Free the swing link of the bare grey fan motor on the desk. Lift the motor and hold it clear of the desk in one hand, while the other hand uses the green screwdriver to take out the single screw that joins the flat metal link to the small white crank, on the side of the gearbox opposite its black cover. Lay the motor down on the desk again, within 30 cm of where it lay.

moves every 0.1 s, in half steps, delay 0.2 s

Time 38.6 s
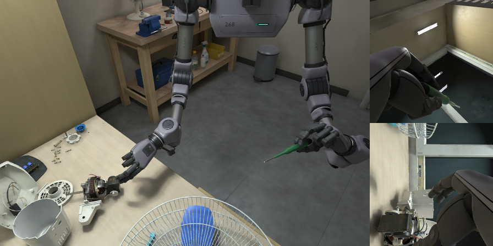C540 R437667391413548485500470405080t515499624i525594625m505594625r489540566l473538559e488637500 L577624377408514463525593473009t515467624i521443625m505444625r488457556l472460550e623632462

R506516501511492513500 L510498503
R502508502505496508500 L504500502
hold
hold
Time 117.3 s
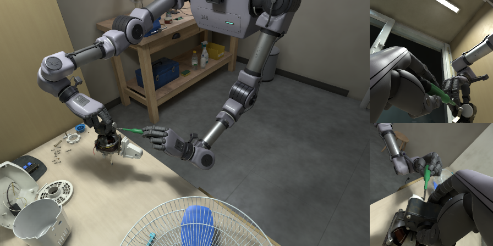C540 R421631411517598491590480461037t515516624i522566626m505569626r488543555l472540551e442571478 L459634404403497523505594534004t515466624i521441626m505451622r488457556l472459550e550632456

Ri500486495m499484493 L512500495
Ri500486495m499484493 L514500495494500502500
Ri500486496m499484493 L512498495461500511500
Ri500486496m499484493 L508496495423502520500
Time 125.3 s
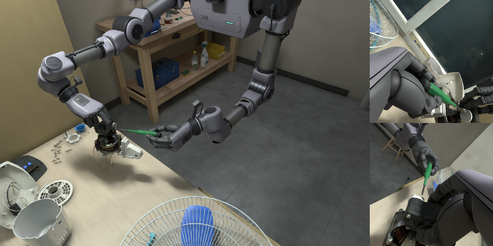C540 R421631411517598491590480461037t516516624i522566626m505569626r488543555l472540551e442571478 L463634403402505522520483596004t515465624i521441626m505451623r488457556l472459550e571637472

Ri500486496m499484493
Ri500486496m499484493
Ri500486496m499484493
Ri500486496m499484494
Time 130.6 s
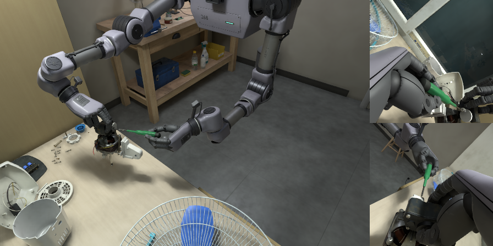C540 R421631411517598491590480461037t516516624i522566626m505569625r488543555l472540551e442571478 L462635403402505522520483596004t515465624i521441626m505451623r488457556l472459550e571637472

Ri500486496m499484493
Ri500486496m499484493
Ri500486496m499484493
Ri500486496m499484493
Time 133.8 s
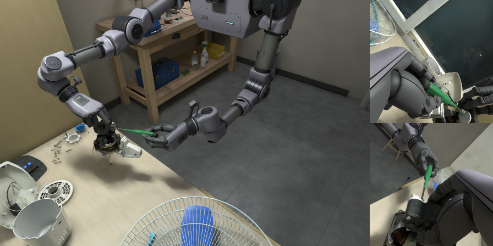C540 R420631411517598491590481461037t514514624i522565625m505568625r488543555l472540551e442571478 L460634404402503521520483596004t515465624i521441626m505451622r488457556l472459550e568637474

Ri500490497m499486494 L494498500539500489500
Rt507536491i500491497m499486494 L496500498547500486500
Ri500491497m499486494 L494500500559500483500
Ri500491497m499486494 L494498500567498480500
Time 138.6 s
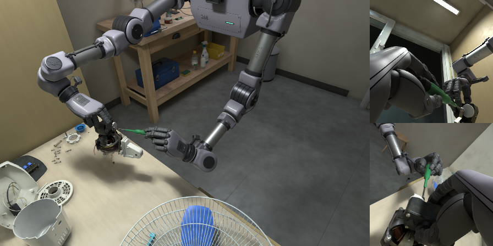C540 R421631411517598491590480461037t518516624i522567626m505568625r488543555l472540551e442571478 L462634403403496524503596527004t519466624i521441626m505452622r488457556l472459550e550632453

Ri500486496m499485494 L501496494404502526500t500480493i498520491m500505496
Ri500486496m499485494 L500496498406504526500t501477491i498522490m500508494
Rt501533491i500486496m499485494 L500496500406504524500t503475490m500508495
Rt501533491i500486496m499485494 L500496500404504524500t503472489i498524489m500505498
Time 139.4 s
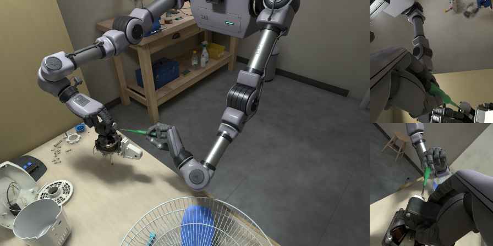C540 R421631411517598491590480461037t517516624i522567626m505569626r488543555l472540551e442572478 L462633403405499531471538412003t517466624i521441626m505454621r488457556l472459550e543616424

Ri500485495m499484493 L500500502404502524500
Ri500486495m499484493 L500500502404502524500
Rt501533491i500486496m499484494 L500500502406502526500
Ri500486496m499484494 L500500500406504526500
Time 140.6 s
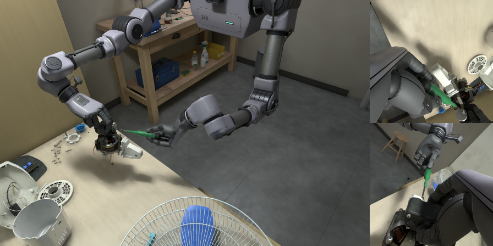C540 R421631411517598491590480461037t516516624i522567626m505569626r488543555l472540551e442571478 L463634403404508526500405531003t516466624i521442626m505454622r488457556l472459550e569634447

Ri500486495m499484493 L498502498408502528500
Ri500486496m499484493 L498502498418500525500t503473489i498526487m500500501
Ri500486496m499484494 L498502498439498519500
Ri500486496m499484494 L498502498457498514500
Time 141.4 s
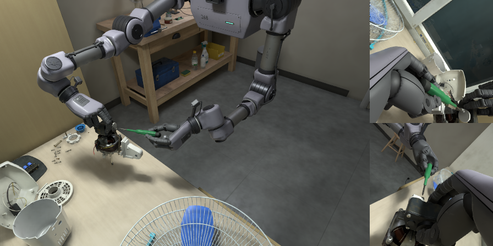C540 R421631411517598491590480461037t516516624i522567626m505569626r488543555l472540551e442571478 L463634403402503522520479596003t515466624i521442626m505453622r488457556l472459550e572637472

Ri500486496m499484493 Lt505476490i498525488m500500501
Ri500486496m499484493 Lt504482494i498521491m500496502
Ri500486495m499484493
Ri500486495m499484493
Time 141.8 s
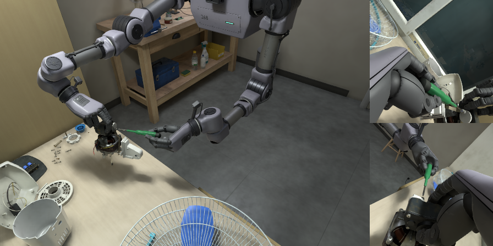C540 R421631411517598491590480461037t516516624i522567626m505569625r488543555l472540551e442571478 L463634403402503521520483597003t515466624i521442626m505453623r488457556l472459550e570637473

Ri500486496m499484494 Li498520491
Ri500486496m499484493
Ri500486496m499484493
Ri500486496m499484493
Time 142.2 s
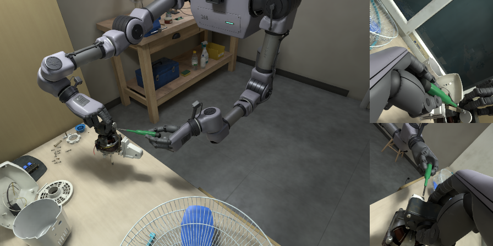C540 R421631411517598491590480461037t516516624i522567626m505569625r488543555l472540551e442571478 L462634403402503521520483597004t515466624i521442626m505453623r488457556l472459550e570637473

Ri500486496m499484494
Ri500486496m499484494
Ri500486496m499484493
Ri500486496m499484493
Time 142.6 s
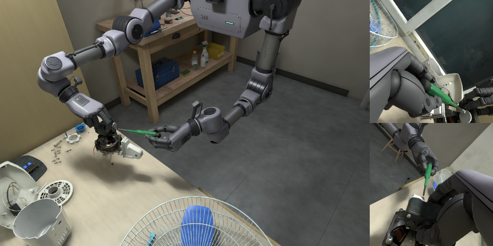C540 R421631411517598491590480461037t516516624i522567626m505569626r488543555l472540551e442571478 L462634403402503521520483597004t515466624i521442626m505453623r488457556l472459550e570637473

Ri500486495m499484493
Ri500486495m499484493
Ri500486496m499484493
Ri500486496m499484494
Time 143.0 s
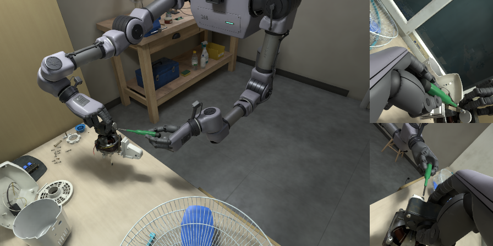C540 R421631411517598491590480461037t516516624i522566626m505569625r488543555l472540551e442571478 L462634403402503521520483597004t515466624i521442626m505453623r488457556l472459550e570637473

Ri500486496m499484493
Ri500486496m499484494
Ri500486496m499484494
Ri500486496m499484493
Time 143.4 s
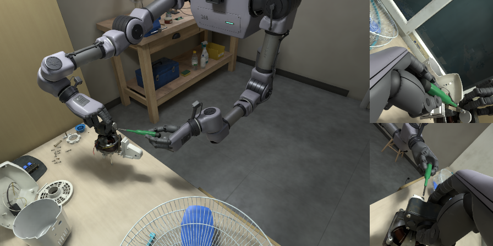C540 R421631411517598491590480461037t516516624i522567626m505569625r488543555l472540551e442571478 L462634403402503521520483597004t515466624i521442626m505453623r488457556l472459550e570637473

Ri500486496m499484493
Ri500486496m499484493
Ri500486495m499484493 Lt503481493m500496502
Ri500486495m499484493
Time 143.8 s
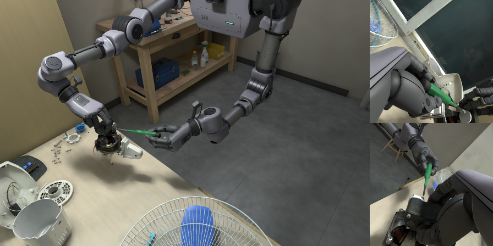C540 R421631411517598491590480461037t516516624i522567626m505569625r488543555l472540551e442571478 L462634403402503521520483597004t515466624i521442626m505453623r488457556l472459550e570637473

Ri500486496m499484493
Ri500486496m499484494
Ri500486496m499484494
Ri500486496m499484494
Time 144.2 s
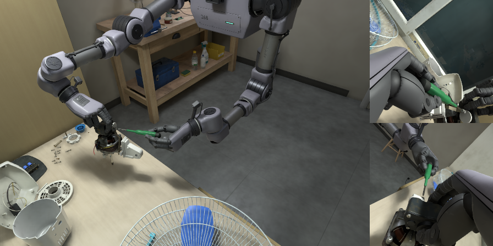C540 R421631411517598491590480461037t516516624i522567626m505569625r488543555l472540551e442571478 L462634403402503521520483597004t515466624i521442626m505452623r488457556l472459550e570637473

Ri500486496m499484493
Ri500486496m499484493
Ri500486496m499484493
Ri500486495m499484493
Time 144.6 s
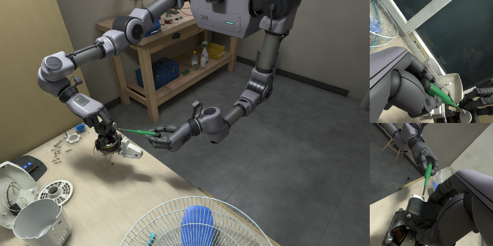C540 R421631411517598491590480461037t516516624i522567626m505569625r488543555l472540551e442571478 L462634403402503521520483597004t515466624i521442626m505452623r488457556l472459550e570637473

Ri500486495m499484493
Ri500486496m499484493
Ri500486496m499484493
Ri500486496m499484493
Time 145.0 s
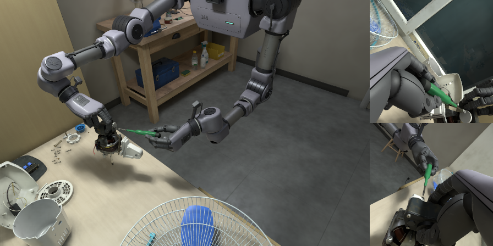C540 R421631411517598491590480461037t516516624i522566625m505569625r488543555l472540551e442571478 L462634403402503521520483597004t515466624i521442626m505452623r488457556l472459550e570637473

Ri500486496m499484494 L502500498500500498500m500495502
Ri500486496m499484494
Ri500486496m499484494
Ri500486496m499484493 L498498500
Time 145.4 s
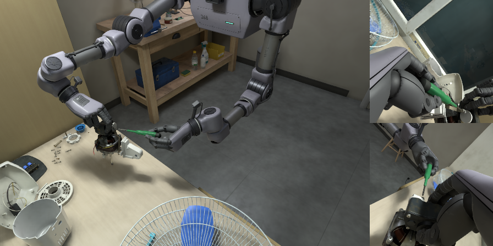C540 R421631411517598491590480461037t516516624i522567626m505569626r488543555l472540551e442571478 L463634403402504521520483597004t515465624i521441626m505452623r488457556l472459550e571637473

Ri500486496m499484493
Ri500485495m499484493 L498500500
Ri500486495m499484493
Ri500486495m499484493
Ri500486496m499484494
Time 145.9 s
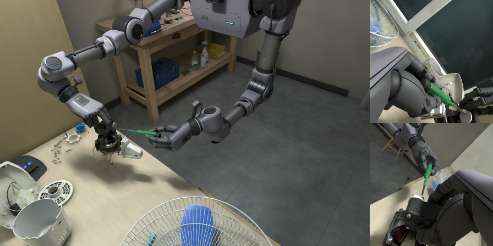C540 R421631411517598491590480461037t516516624i522566626m505569625r488543555l472540551e442571478 L463634403402504521520483597004t515465624i521441626m505451623r488457556l472459550e571637473

Ri500486496m499484493
Ri500486496m499484493
Ri500486496m499484493
Ri500486496m499484494 L498498498
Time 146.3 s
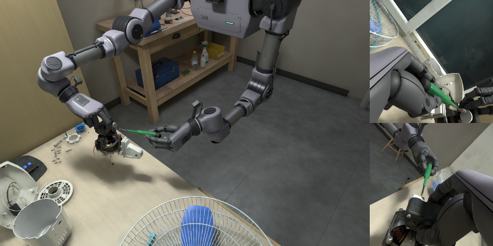C540 R421631411517598491590480461037t516516624i522567626m505569625r488543555l472540551e442571478 L463635403402504521520483597004t515465624i521441626m505451623r488457556l472459550e571637473

Ri500486496m499484494 L498496496
Ri500486496m499484493 L498496494
Ri500486496m499484493 L498498496t505482494m500496503
Ri500486496m499484493 L496500498
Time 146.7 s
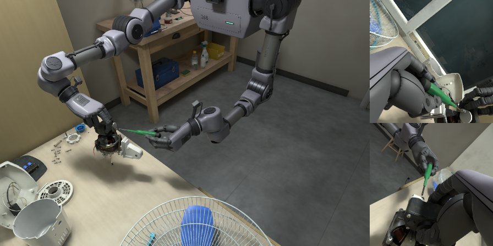C540 R421631411517598491590480461037t516516624i522567626m505569626r488543555l472540551e442571478 L463634403402504521520483597004t515465624i521441626m505451623r488457556l472459550e571637472

Ri500486495m499484493 L494500500
Ri500486495m499484493 L494498500
Ri500486495m499484493 L494498500
Ri500486496m499484493 L492498501
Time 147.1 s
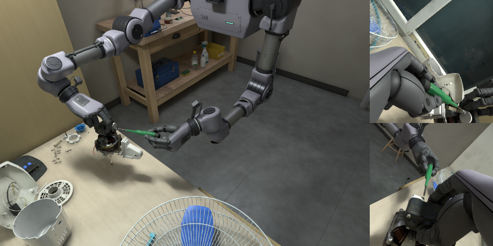C540 R421631411517598491590480461037t516516624i522566626m505569625r488543555l472540551e442571478 L462634403402504521520483597004t516465624i521441626m505451623r488457556l472459550e570637472

Ri500486496m499484493 L490500501
Ri500486496m499484494 L490500501t504480493i498522491m500497502
Ri500487496m499484494 L488498501t504477491i498524490m500499501
Ri500488497m499485494 L488496503506500498500t505475489i498525488m500501500
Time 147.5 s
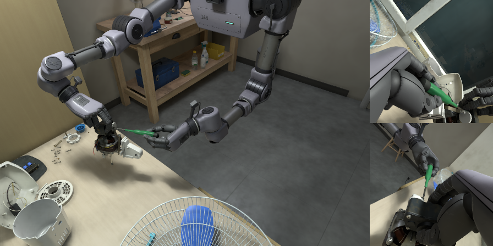C540 R420631411517598491590481461037t515515624i522566625m505568625r488543555l472540551e442571478 L461634403402504521520483597004t516465624i521441626m505451623r488457556l472459550e569637473

Rt505534491i500489497m499485494 L490498503521500492500t505474489i498526488
Rt506535491i500490497m499486494 L494498500535500489500
Ri500490497m499486494 L496498500543500488500
Ri500490497m499486494 L496500500553500486500
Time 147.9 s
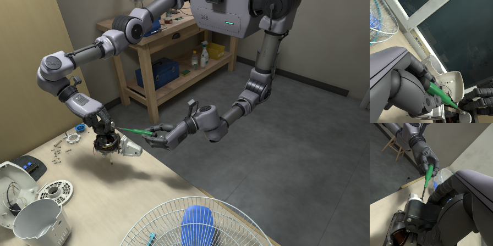C540 R420631411517598491590481461037t513514624i522564625m505567625r488543555l472540551e442571478 L459634404402505521519472594003t515465624i521441626m505452623r488457556l472459550e570637469

Rt507535491i500490497m499486495 L496500500565498481500
Ri500490497m499486495 L496498498568498478500
Ri500490497m499486495 L494496499569500480500
Ri500490497m499487495 L494496500571500480500
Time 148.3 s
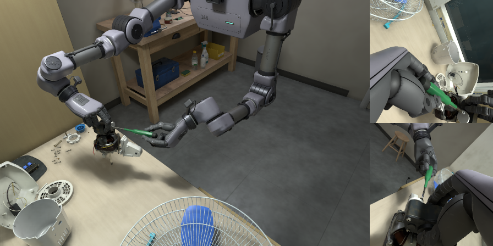C540 R420631411517598491590481461037t514513624i522564625m505567625r488543555l472540551e442571478 L460634404403507522512434574003t515465624i521441626m505452623r488457556l472459550e570636459

Ri500490497m499487494 L494496500569500480500
Ri500490497m499487494 L496496498571500480500
Ri500490497m499487494 L496496498569500480500
Ri500490497m499487494 L494496500571500480500
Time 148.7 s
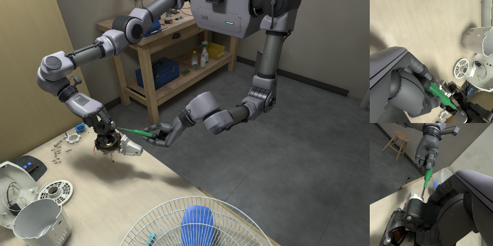C540 R420631411517598491590481461037t515513624i522564625m505567625r488543555l472540551e442571478 L460634404404508526500405531003t514464624i521441626m505452623r488457556l472459550e565633445

Ri500490497m499487494 L494496500569500482500
Ri500490497m499487494 L494496500569500482500t510475489i498526487
Ri500490497m499487494 L494496500571500480500
Ri500490497m499487494 L494496499571500480500i498525488
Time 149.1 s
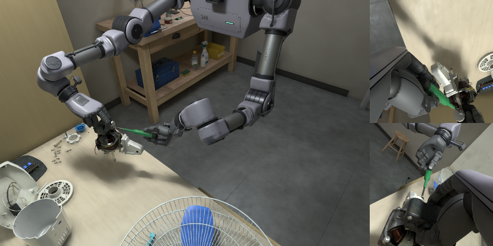C540 R420631411517598491590481461037t515513625i522564625m505567625r488543555l472540551e442571478 L460634404405508529486403480003t512464624i521442626m505451624r488457556l472459550e558628435

Ri500490497m499487494 L494498499571498482500
Ri500490497m499487494 L494498499569498482500
Ri500490497m499487494 L494498500569500482500
Ri500490497m499487494 L494496499571500482500t511474489
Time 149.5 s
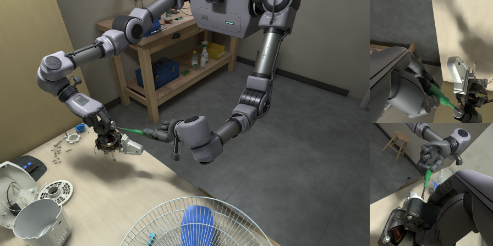C540 R420631411517598491590481461037t515513625i522564625m505567625r488543555l472540551e442571478 L460633404405506532474430434003t512465624i521442626m505451623r488457556l472459550e552623428

Ri500490497m499487494 L494496499571498480500
Ri500490497m499487494 L494498499569498480500
Ri500490497m499487494 L494498499569498482500
Ri500490497m499487494 L494498499571498482500
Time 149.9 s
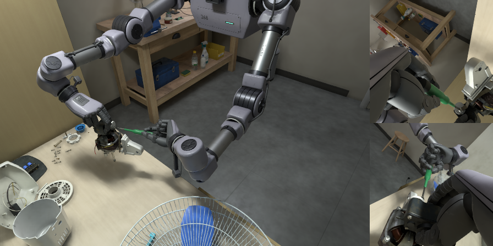C540 R420631411517598491590481461037t516513625i522564625m505567625r488543555l472540551e442571478 L460633403406503533467476409003t513465624i521442626m505452623r488457556l472459550e546617423

Ri500490497m499487494 L494500500571498482500
Ri500490497m499487494 L494500500571498480500
Ri500490497m499487494 L494500500571498480500t511473488
Ri500490497m499487494 L492500499571496482500
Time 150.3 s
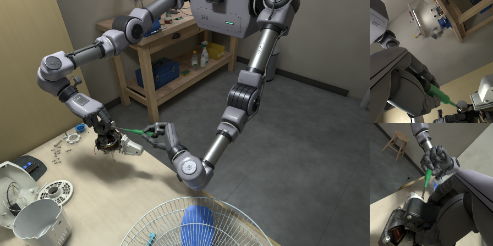C540 R420631411517598491590481461037t516513625i522564625m505567625r488543555l472540551e442571478 L460633403406498533468530410003t513465624i521442626m505452623r488457556l472459550e540614422

Ri500490497m499487494 L494500499571496482500
Ri500490497m499487494 L494502500571498480500
Ri500490497m499487494 L494502500569498480500
Ri500490497m499487494 L494502500571498482500
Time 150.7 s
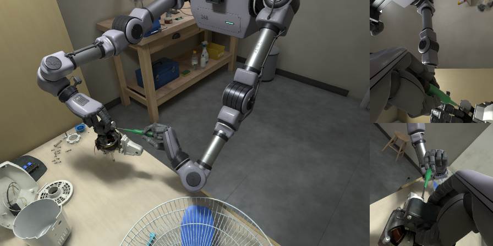C540 R420631411517598491590481461037t516513625i522564625m505567625r488543555l472540551e442571478 L460633403405496530477575438003t514465624i521442626m505452623r488457556l472459550e538616426

Ri500490497m499487494 L494502500571498482500
Ri500490497m499487494 L494502500571498480500
Ri500490497m499487494 L494502502571496480500t512473488
Ri500490497m499487494 L496502502573496480500
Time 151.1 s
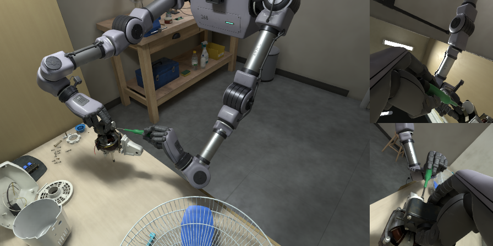C540 R420631411517598491590481461037t516513625i522564625m505567625r488543555l472540551e442571478 L460633402404495527490598483003t514465624i521442626m505452624r488457556l472459550e543625439

Ri500490497m499487494 L496502502567496482500
Ri500490497m499487494 L496500500541498491500
Ri500490497m499487494
Ri500490497m499487494 L494498499504498500500t509474489m500499501
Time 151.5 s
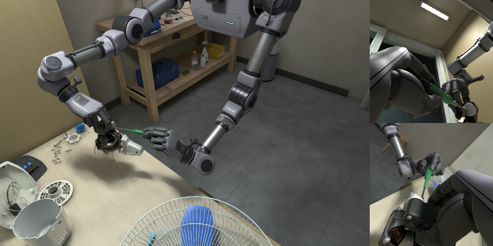C540 R420631411517598491590481461037t516513625i522564625m505567625r488543555l472540551e442571478 L460634403403496524504595531003t516465624i521442626m505452623r488457556l472459550e550632454

Ri500490497m499487494
Ri500490497m499487494
Ri500490497m499487494
Ri500490497m499487494
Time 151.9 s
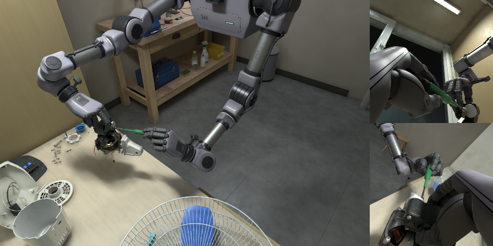C540 R420631411517598491590481461037t516513625i522564625m505567625r488543555l472540551e442571478 L460634402403496523504594534003t516465624i521441626m505452624r488457556l472459550e550632455

Ri500490497m499487494 L500498498
Ri500490497m499487494 L506500498
Rt503536490i500489496m499487494 L510500497t507474489i498527487m500500499
Ri500488496m499486494 L512498495490500503500
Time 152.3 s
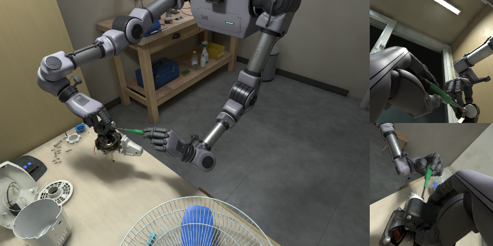C540 R420631411517598491590481461037t516514624i522565626m505567625r488543555l472540551e442571478 L460633402403496523504594534003t517465624i521441626m505452624r488457556l472459550e551632455

Rt502534491i500487496m499485494 L512498495455500512500t501481493i498521491m500496501
Ri500486496m499485494 L511498493421502521500t501482493m500496502
Ri500486496m499485494 L505496494408502526500t501480493i498522491m500498502
Ri500486496m499485494 L502496496406502526500t502478492i498523490m500508495
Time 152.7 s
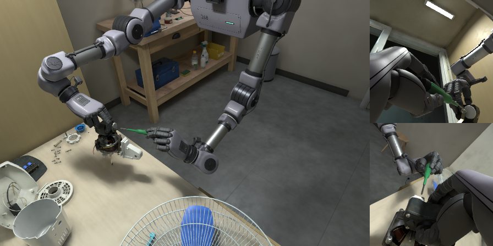C540 R421631411517598491590480461037t517515624i522566626m505568626r488543555l472540551e442572478 L463634402403496524498599511005t518466624i521441626m505450624r488457556l472459550e548629445

Ri500486496m499485494 L500496498402504526500t503475490i498524489m500511493
Ri500486496m499485494 L500496498404504524500t504472488
Rt501533491i500486496m499485494 L500496498404504526500i498525488m500502498
Ri500486496m499485494 L500496500404504526500t504472488m500498501
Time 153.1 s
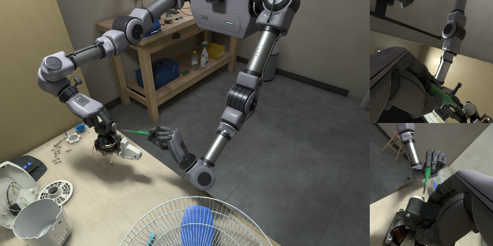C540 R421631411517598491590480461037t517516624i522566626m505568626r488543555l472540551e442572478 L464633402404495528480581444002t517466624i521442626m505456620r488457556l472459550e542618427

Ri500486496m499485494 L500496500404504526500
Ri500486496m499485494 L500498502402502526500
Ri500486495m499484493 L500500502406502524500
Ri500486495m499484493 L500500502404502524500i498526487m500499501
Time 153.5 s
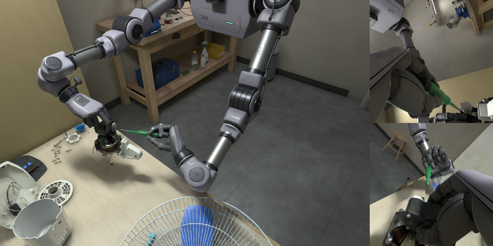C540 R421631411517598491590480461037t516516624i522566626m505568626r488543555l472540551e442571478 L464633402405499532468518407002t516466624i521442626m505455620r488457556l472459550e546617423

Ri500486496m499484494 L500500500404502526500
Ri500487496m499485494 L500500500406502526500m500498502
Ri500487496m499485493 L500500502408502526500
Ri500486496m499484493 L500498502406502526500
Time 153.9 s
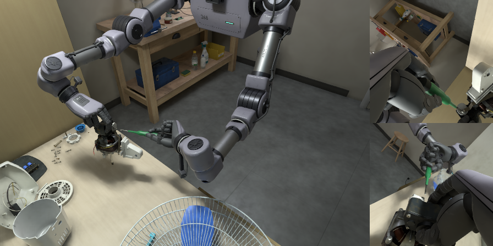C540 R421631411517598491590480461037t516516624i522566626m505568626r488543555l472540551e442571478 L464633402405504532471445422002t516465624i521442626m505455621r488457556l472459550e555623427

Ri500486496m499484493 L500500500404502526500
Ri500486496m499484494 L500500500406502526500
Ri500486496m499484494 L498500500408502526500
Ri500486496m499484494 L498500500406502526500
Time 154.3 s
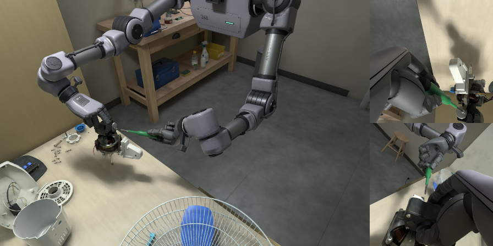C540 R421631411517598491590480461037t516516624i522566626m505568625r488543555l472540551e442571478 L464634403405508529485403480002t516465624i521441626m505455622r488457556l472459550e564630436

Ri500486495m499484493 L500500500408502526500i498527487m500497502
Ri500486495m499484493 L498500500406502528500
Ri500486496m499484493 L498500498408500528500
Ri500486496m499484493 L498502498410500528500
